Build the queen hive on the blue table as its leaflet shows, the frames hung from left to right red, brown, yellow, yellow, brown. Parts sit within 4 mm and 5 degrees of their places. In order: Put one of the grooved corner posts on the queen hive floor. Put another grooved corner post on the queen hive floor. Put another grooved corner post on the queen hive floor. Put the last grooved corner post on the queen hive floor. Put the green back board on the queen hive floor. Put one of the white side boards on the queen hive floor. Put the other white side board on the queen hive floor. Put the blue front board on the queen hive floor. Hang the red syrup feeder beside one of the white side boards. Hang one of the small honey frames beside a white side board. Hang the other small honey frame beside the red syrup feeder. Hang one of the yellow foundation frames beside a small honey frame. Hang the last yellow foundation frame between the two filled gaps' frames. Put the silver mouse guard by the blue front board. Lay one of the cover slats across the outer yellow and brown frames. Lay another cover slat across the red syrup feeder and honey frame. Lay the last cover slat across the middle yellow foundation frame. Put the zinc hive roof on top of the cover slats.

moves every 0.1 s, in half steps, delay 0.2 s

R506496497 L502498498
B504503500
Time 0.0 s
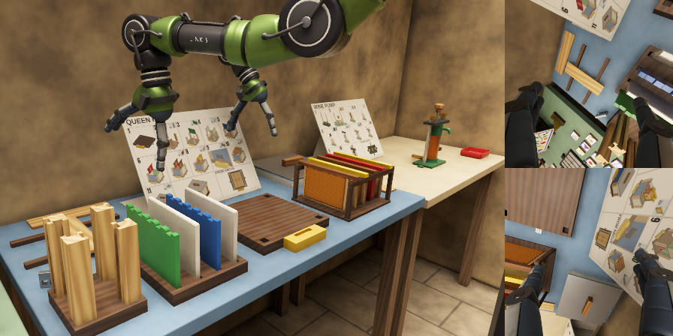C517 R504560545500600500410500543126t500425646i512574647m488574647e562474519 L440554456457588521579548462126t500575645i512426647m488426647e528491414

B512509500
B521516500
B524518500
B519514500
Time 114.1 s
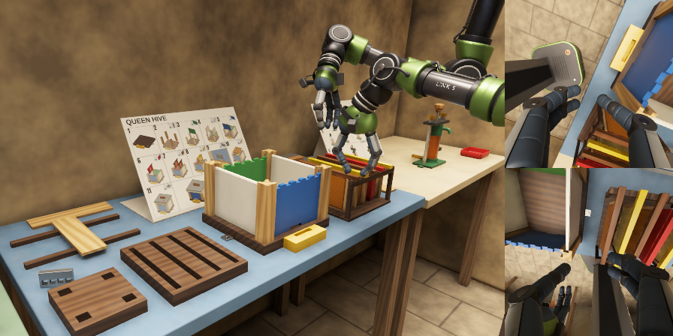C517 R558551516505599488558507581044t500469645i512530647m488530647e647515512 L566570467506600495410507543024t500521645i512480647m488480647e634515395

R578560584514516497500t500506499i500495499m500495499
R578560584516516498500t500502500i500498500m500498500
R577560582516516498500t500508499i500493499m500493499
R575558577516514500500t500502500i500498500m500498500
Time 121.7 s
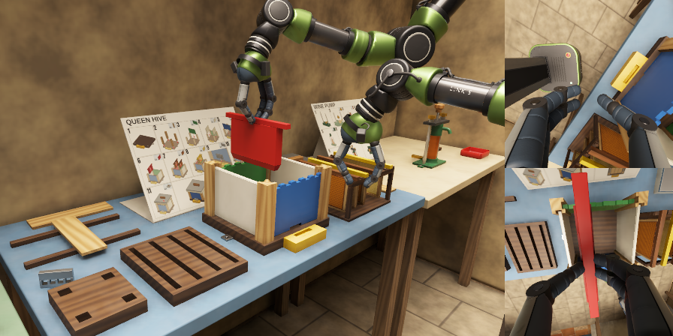C517 R503542480507600507573490568011t500486644i512514646m488514646e597495500 L566571461504600494407506537024t500521645i512480647m488480647e636515393

R502604500
R504604502
R504590502
R502570502
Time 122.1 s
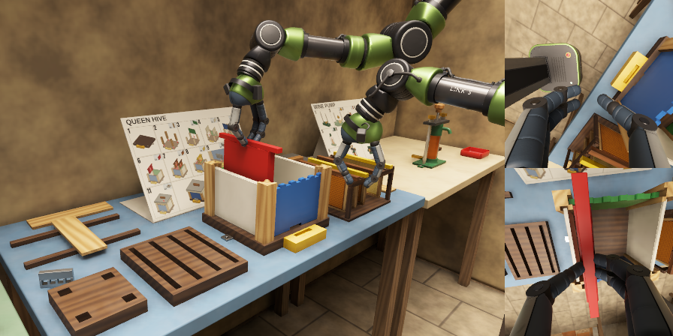C517 R501558479507600507573490568011t500486644i512514646m488514646e596494500 L566571461504600494407506537024t500521645i512480647m488480647e636515393

R504542500
hold
hold
hold
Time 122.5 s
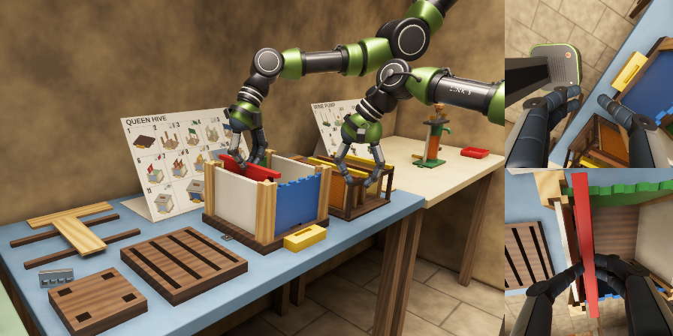C517 R501570479507600507573491568011t500486644i512514646m488514646e594493500 L566571461505600494407506537024t500521645i512480647m488480647e636515393

Rt500513495i500487495m500488495
hold
hold
R500502502498500502500
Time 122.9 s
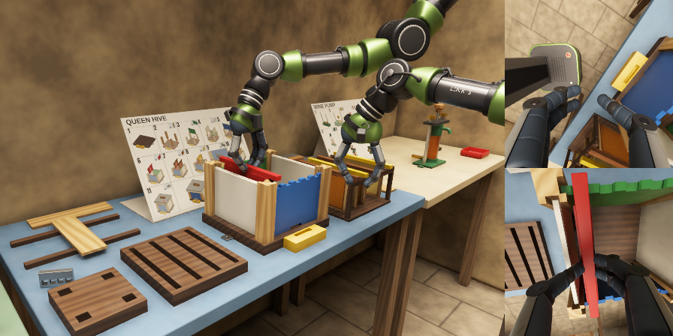C517 R502570479506600507573491568011t500486644i512514646m488514646e594493500 L566571461504600494407506537024t500521645i512480647m488480647e636515393

R502508502
R502516502
R504520500
R502522500
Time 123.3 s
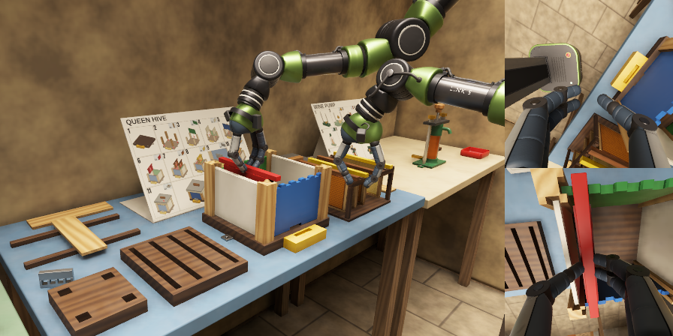C517 R501571479506600506573492568011t500486645i512514646m488514646e594493500 L566571461505600494407506537024t500521645i512480647m488480647e636515393

R502518500
R502510500
hold
hold
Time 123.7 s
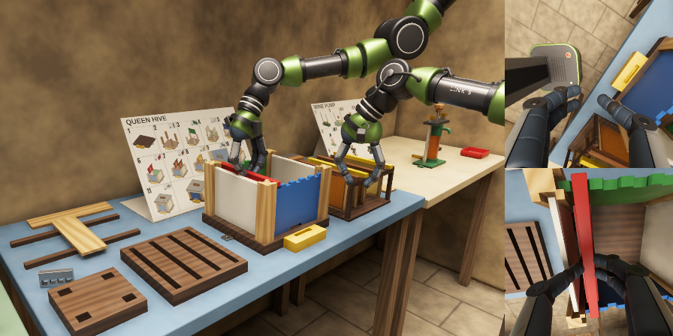C517 R501575479506600506573492568011t500486645i512514646m488514646e593491500 L566571461504600494407506537024t500521645i512480647m488480647e636515393

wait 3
R504500502
hold
hold
Rt500507498i500494498m500494498
Rt500501500i500500501m500500501
Rt500499500i500502500m500502500
